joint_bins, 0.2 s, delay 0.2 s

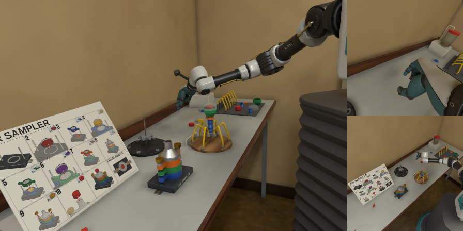R joints -8 64 78 20 -57 113, 389 -728 135, 42 -8 -90, -10 -99 4, 23, tips 15 19 124, 16 71 125, 6 44 73, -10 40 65, -21 39 59. Torso joints 401. Base. Camera 667 543 461, -19 -94 -28, -97 21 -7

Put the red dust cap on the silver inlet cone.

88 139 128 113 142 197 86 128 128 128 127 128 128 128 128 128 128 128 128 128 128 128 128 128 128 128
